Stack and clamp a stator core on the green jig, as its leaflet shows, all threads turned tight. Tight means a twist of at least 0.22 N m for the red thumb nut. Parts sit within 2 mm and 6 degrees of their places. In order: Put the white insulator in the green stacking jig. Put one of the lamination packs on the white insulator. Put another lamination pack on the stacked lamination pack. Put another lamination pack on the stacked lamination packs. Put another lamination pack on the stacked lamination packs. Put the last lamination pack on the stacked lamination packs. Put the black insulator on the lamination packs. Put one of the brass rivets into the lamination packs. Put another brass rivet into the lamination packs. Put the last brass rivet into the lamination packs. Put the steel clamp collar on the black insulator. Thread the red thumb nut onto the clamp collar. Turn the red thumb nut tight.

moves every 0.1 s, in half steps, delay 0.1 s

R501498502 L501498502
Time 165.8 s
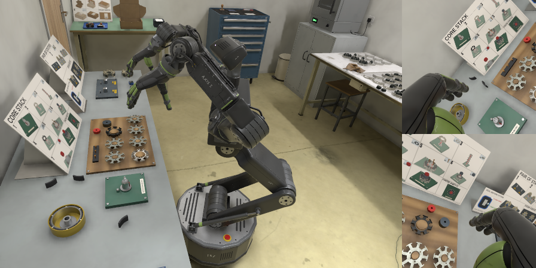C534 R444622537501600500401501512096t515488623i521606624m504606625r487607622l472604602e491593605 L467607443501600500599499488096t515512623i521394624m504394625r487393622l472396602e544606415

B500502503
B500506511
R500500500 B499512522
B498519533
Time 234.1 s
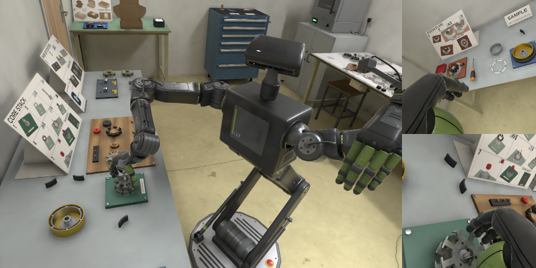C534 R443680432501600500413501549076t515501625i522592626m504593625r487587622l473589609e452619494 L584585350501600500576499565096t515512623i521394624m504394625r487393622l472396602e657584388

hold
R501502504499502502500
R502506506e500494500
R502508506e501488498
R501506502498500501500e501488498
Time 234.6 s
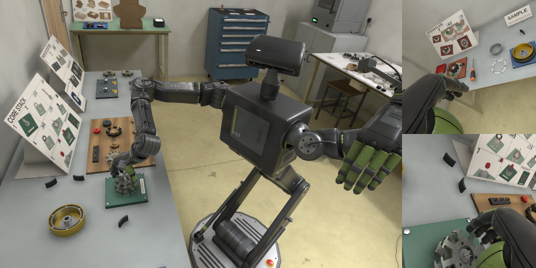C534 R444681433500600499413500550076t515501625i522592626m504593625r487587622l473589609e452618494 L584585350501600500576499565096t515512623i521394624m504394625r487393622l472396602e657583388

R501506502e501494498
R501506502
R501508502
R499510502
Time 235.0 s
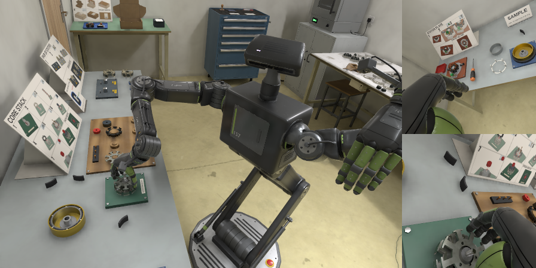C534 R444683433499600499413500550076t515502625i522592626m504593625r487587622l473589609e452618493 L584585350501600500576499565096t515512623i521394624m504394625r487393622l472396602e657584388

R499512502
R501510502
R501508502
R501506502t501514501i499490500m500494500
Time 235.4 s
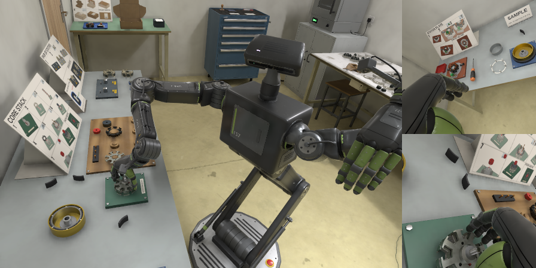C534 R444685433500600499413500550076t515502625i522592626m504593625r487587622l473589609e452619493 L584585350501600500576499565096t515512623i521394624m504394625r487393622l472396602e657584388

hold
hold
hold
R501500502t500507501i500495501m500497500
Rt499500500i500500501m500501500
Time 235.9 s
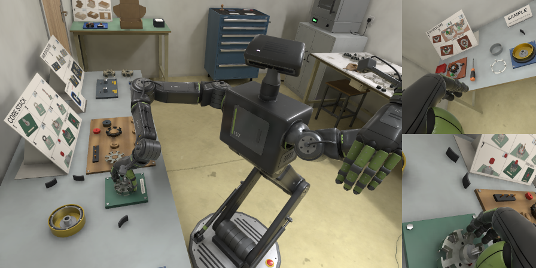C534 R444686433499600499413500550076t515501625i521592625m504592625r487587622l473589609e452619493 L584585350501600500576499565096t515512623i521394624m504394625r487393622l472396602e657584388

Rt500498500i500502500m500502500r500502500l500502499
R501500502t500496500i500504500m500504500r500505500l500504499
Rt500496500i500504500m500504500r500505500l500505498
R499496502t500498500i500503500
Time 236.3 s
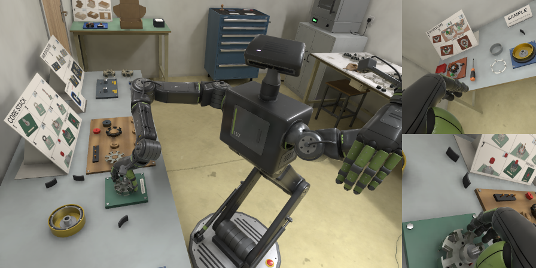C534 R444686433500600499413500550084t515497625i522596626m504596625r487591622l473592608e452620493 L584585350501600500576499565096t515512623i521394624m504394625r487393622l472396602e657584388

R499476502t500499500i500503500m500503500r500509500l499507497
R499452504t500499500e503464503
R494438514500496500500l500505498e504442520
R484436532500490500500t500499500
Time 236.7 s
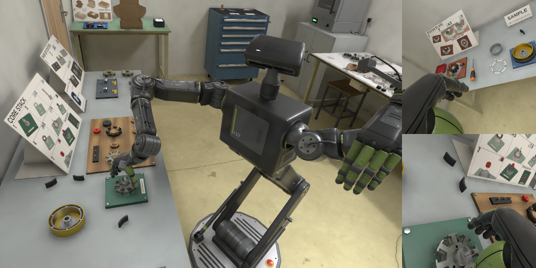C534 R443678434499600499413500548089t515495625i522599626m504599625r487600622l472599605e452613495 L584585350501600500576499565096t515512623i521394624m504394625r487393622l472396602e657584388

R468448566502482499500
R451466596502472499500
R441484616501464498500e508502654
R439498623501462498500
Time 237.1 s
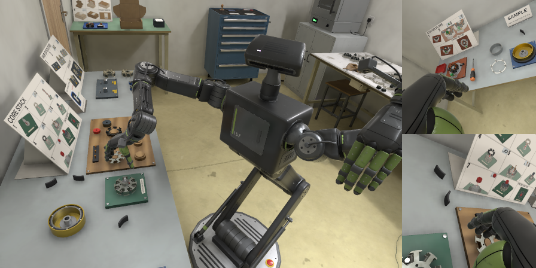C534 R434670452500600499405501530089t515495625i522599626m504599625r487600622l472600605e452610520 L584585350501600500576499565096t515512623i521394624m504394625r487393622l472396602e657584388

R445512610500466500500
R456526590500472500500
R470544561502482499500
R483560534502490501500
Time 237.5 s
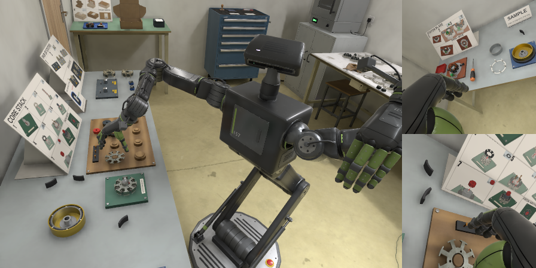C534 R424677472501600500400501509089t515495625i522599626m504599625r487600622l472600605e459617545 L584585351501600500576499565096t515512623i521394624m504394625r487393622l472396602e657584388

R491564513
R497558503500498500500
R500536500
R500516500
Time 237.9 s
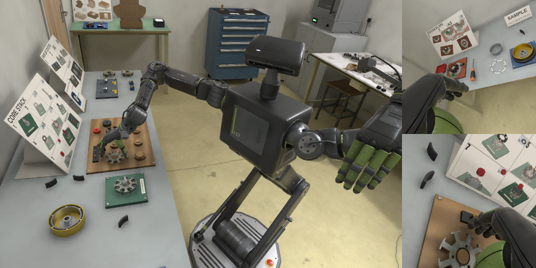C534 R423688473501600500400501507089t515495625i522599626m504599625r487600622l472600605e459621546 L584585350501600500576499565096t515512623i521394624m504394625r487393622l472396602e657584388

R500504500
hold
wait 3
R499500498
hold
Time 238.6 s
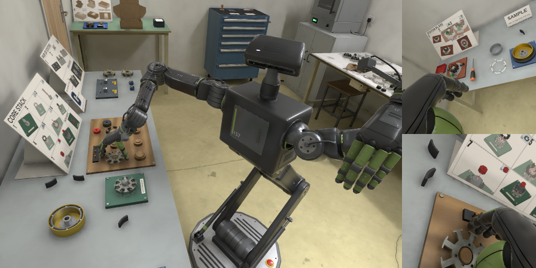C534 R423688473501600500400501507089t515495625i522599626m504599625r487600622l472600605e459621545 L584585351501600500576499565096t515512623i521394624m504394625r487393622l472396602e657584388

hold
R500498500
hold
Rt500503500i499495500m500494500r500495500l500495502
Rt500509500i499489500m500488500r500489500l500490504
Rt500509499m500488500r500489500l500489504
Rt500508499i500491499m500489500r500489500
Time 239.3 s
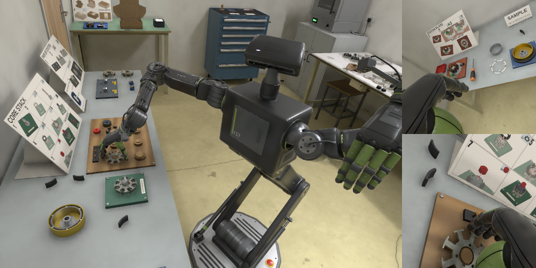C534 R423688473501600500400501507078t515499625i521592626m504592625r487593622l473590609e459621545 L584585351501600500576499565096t515512623i521394624m504394625r487393622l472396602e657584388

Rt500501501i500502500m500501500r500498500l499503499
Rt500510502i500500501m501500500
Rt500518502i500497501m501499499
Ri500493500m500496499
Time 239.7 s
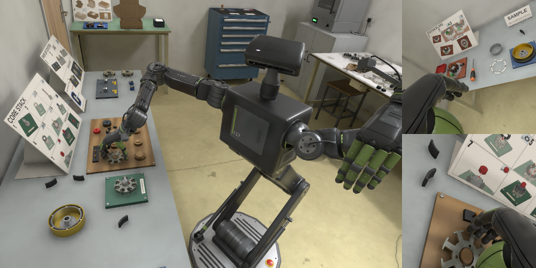C534 R423688473501600500400501507077t515500625i521592626m504592626r487588622l473588610e459621545 L584585351501600500576499565096t515512623i521394624m504394625r487393622l472396602e657584388

Rt500514501i500492501m500493500l500502499
Ri500491501m500492500r500499500
Rl500501500
hold
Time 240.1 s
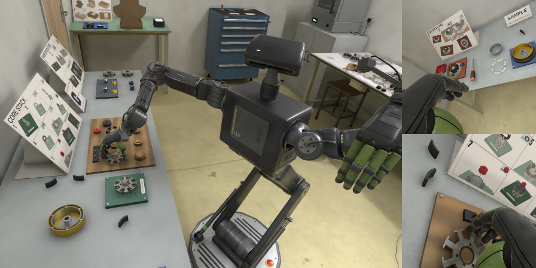C534 R423688473501600500400501507076t515501625i521592626m504592625r487588622l473587610e459621545 L584585351501600500576499565096t515512623i521394624m504394625r487393622l472396602e657584388

R501498502t501514500i499492500
R501490502
R500478500
R501458498
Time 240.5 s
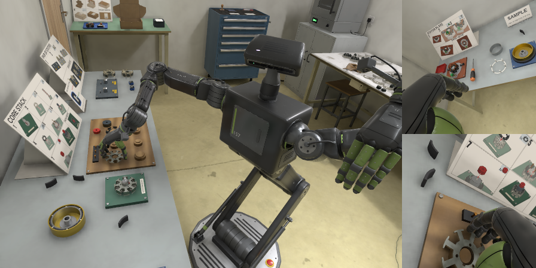C534 R423686473501600500400501508076t515501625i521592626m504592625r487588622l473589609e459621546 L584585351501600500576499565096t515512623i521394624m504394625r487393622l472396602e657584388

R504440493
R512436478500494500500
R524446455500488500500e489472470
R538460426500482500500
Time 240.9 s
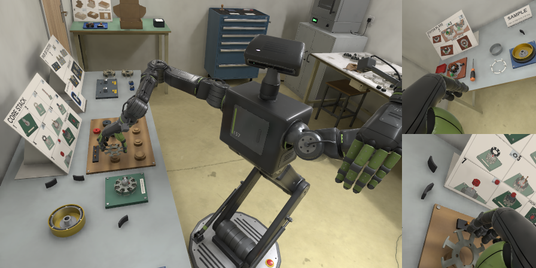C534 R427673466501600500400501502076t515501625i521592626m504592625r487588622l473589609e459617544 L584585351501600500576499565096t515512623i521394624m504394625r487393622l472396602e657584388

R548474402500476500500
R557488389502474499500
R557496389500474500500e476480407
R550500402499476498500e484484413
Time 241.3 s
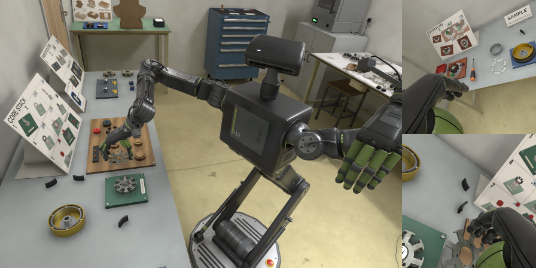C534 R437671446501600501401501484076t515501625i521592626m504592625r487588622l473589609e453612525 L584585350501600500576499565096t515512623i521394624m504394625r487393622l472396602e657584388

R541502421499480498500e491488428
R528510448498486501500
R514522471498492501500t499515501
R507532488
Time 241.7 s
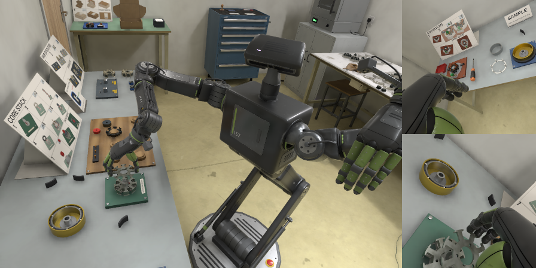C534 R444675432501600501404501473076t515501625i521592626m504592625r487588622l473589609e451611514 L584585350501600500576499565096t515512623i521394624m504394625r487393622l472396602e657584388

R501534498
R499524502
R499512502
hold
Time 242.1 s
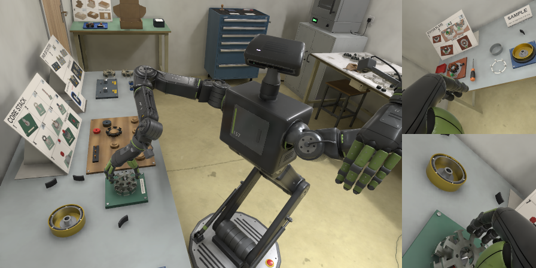C534 R444679432501600500404501474076t514501625i521592626m504592625r487588622l473589609e451614512 L584585350501600500576499565096t515512623i521394624m504394625r487393622l472396602e657584388

hold
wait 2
R500502500
R502506499502500501500
R502510499
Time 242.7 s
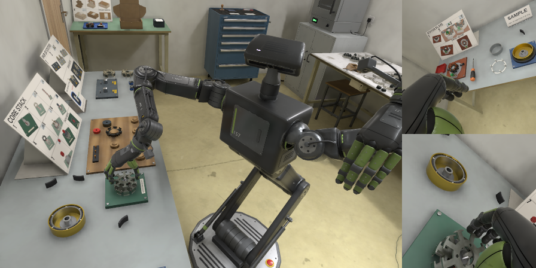C534 R444680432501600500404501474076t514501625i521592626m504592625r487588622l473589609e451614512 L584585350501600500576499565096t515512623i521394624m504394625r487393622l472396602e657584388

R500508500
R501508502
R501508502
R501508502
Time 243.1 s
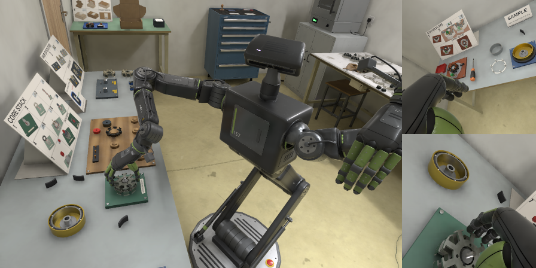C534 R444682432501600501404501474076t514501625i521592626m504592625r487588622l473589609e451615511 L584585350501600500576499565096t515512623i521394624m504394625r487393622l472396602e657584388

R501508502t502515501
R501508502
hold
R500504500
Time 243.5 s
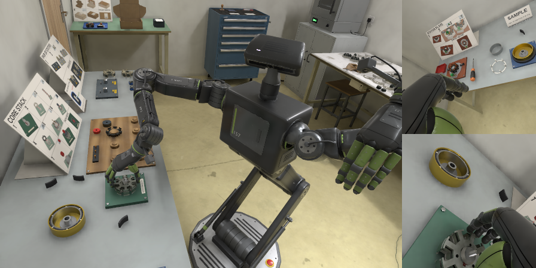C534 R444684432501600501404501474076t515501625i521592626m504592625r487588622l473589609e450616511 L584585350501600500576499565096t515512623i521394624m504394625r487393622l472396602e657584388

R500504500
hold
hold
R501500502t500511501i500494501m500495500
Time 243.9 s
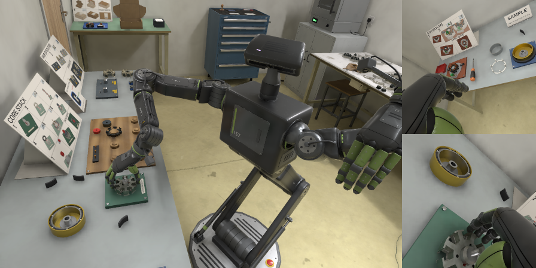C534 R444685432501600501404501474076t515501625i521592626m504592625r487588622l473589609e450617511 L584585350501600500576499565096t515512623i521394624m504394625r487393622l472396602e657584388

R499502502t500504500i500498500m500498500
Rt500499500i500501500m500501500r500501500l500501500
Rt500497500i500503500m500503500r500504500l500503499
Rt500497500i500504500m500504500l500503499
R500496500l500503499
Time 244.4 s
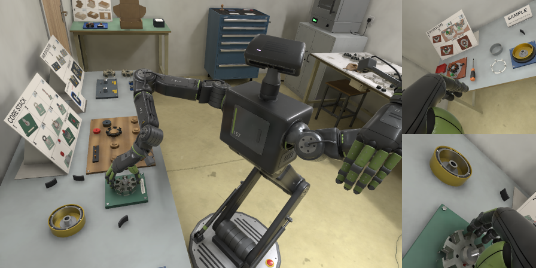C534 R444685432501600501404501474081t515498625i521594626m504594625r487590622l473590609e450617511 L584585350501600500576499565096t515512623i521394624m504394625r487393622l472396602e657584388

R501476502i500503500m500504500r500507500l500507497e502482501
R498454507t500499500r500508500l500507497
R491440526t500499500i500502500
R481438549500502500500t500498500
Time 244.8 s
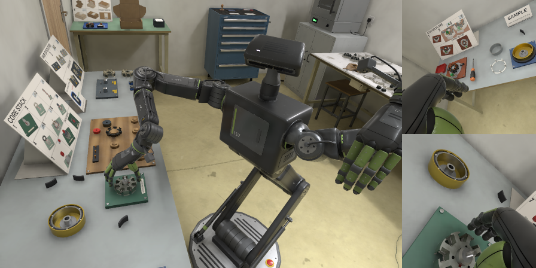C534 R444679433501600501404501473086t515496625i521598626m503598625r487598622l473597606e451613514 L584585350501600500576499565096t515512623i521394624m504394625r487393622l472396602e657584388

R468450583500504500500
R456468611500506500500e525504618
R450486628500506500500e537518631
R450494632498506501500e550530627
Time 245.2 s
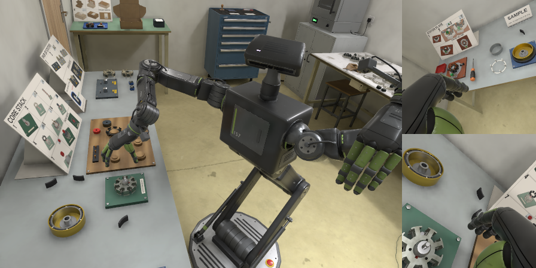C534 R436670452500600501403501477089t515495625i521598626m504599625r487599622l473599605e457614538 L584585350501600500576499565096t515512623i521394624m504394625r487393622l472396602e657584388

R450500632498506501500e561538622
R450500632500508500500
R449498630500508500500
R449500630501506502500
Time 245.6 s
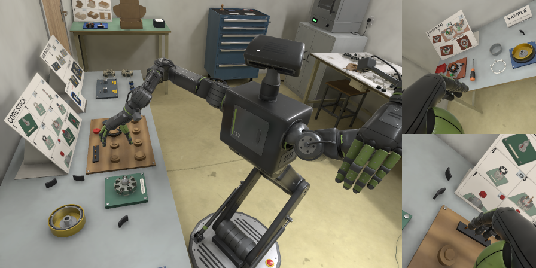C534 R424670484500600499402500482089t515495625i521598626m504599625r487599622l473599605e471623562 L584585351501600500576499565096t515512623i521394624m504394625r487393622l472396602e657584388

R449500630501506502500
R450502628500506500500
R457512613500506500500
R464526594500506500500
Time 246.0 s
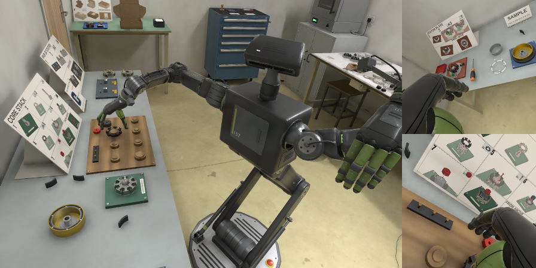C534 R414670509500600499401499486089t515495625i521598626m503599625r487599622l473599605e486631574 L584585351501600500576499565096t515512623i521394624m504394625r487393622l472396602e657584388

R475542562
R485556534502502501500
R491562513
R497556503e502508499
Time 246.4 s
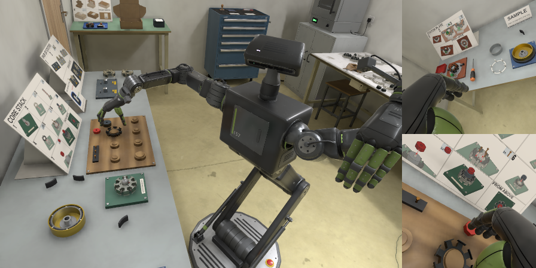C534 R410680521499600499401499488089t515495625i521598626m504599625r487599622l473599605e490632577 L584585351501600500576499565096t515512623i521394624m504394625r487393622l472396602e657584388

R499538498e499508498
R499516498
R499506498
R499500498
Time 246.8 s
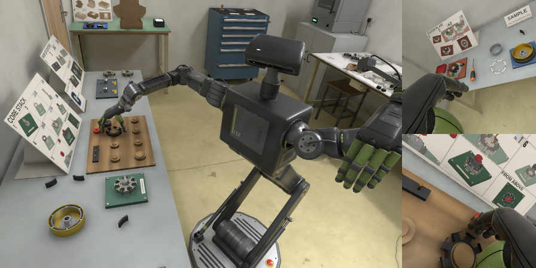C534 R409687521499600499401499488089t515495625i521598626m504599625r487599622l473599605e490633577 L584585351501600500576499565096t515512623i521394624m504394625r487393622l472396602e657584388

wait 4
R501500496
hold
hold
hold
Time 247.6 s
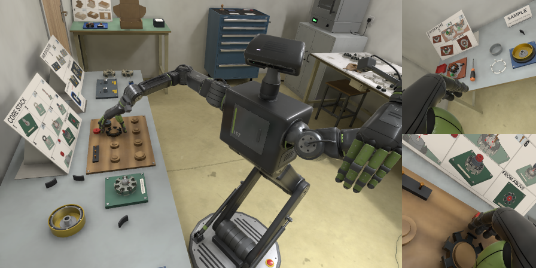C534 R410688521499600499401499488088t515495625i521598626m504598625r487599622l473599605e489633577 L584585351501600500576499565096t515512623i521394624m504394625r487393622l472396602e657584388

Rt500510500i500489500m500488500r500489500l500490504
hold
Ri500490499m500489499r500489500l500491503
Rt500501500i500502500m501500500
Ri500501500m501499500
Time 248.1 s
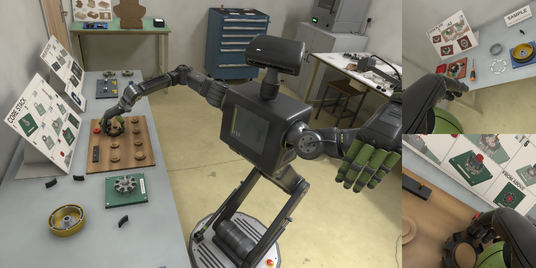C534 R409688521499600499401499488072t515502625i521589625m504589625r487587622l473588609e489633577 L584585351501600500576499565096t515512623i521394624m504394625r487393622l472396602e657584388

Rt500508501i500497501m500498500
Rt500512501i500493501m500496500
Ri500494500
Rt501511500i500494500m500495500r500499500l500499500
